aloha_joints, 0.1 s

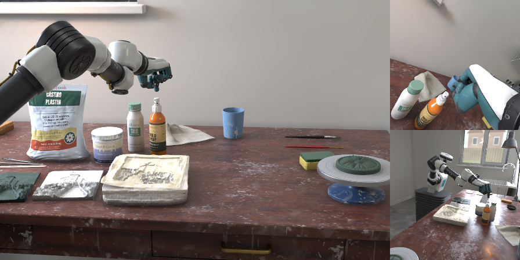R joints -14 140 83 50 -15 103, 743 -498 210, 44 -14 -89, 81 -37 46, 0, tips 21 44 80, 17 48 125, 6 43 75, -10 40 66, -23 39 60. Torso joints 102. Camera -953 -826 601, 95 12 -29, 12 -99 -1
[-0.242, 2.438, 1.441, 0.864, -0.266, 1.802, 0.00, 0.021, 0.044, 0.080, 0.017, 0.048, 0.125, 0.006, 0.043, 0.075, -0.010, 0.040, 0.066, -0.023, 0.039, 0.060, 0.102]

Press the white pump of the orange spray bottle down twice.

[-0.243, 2.438, 1.441, 0.863, -0.266, 1.803, 0.00, 0.021, 0.044, 0.080, 0.017, 0.048, 0.125, 0.006, 0.044, 0.075, -0.010, 0.040, 0.066, -0.022, 0.039, 0.061, 0.102]
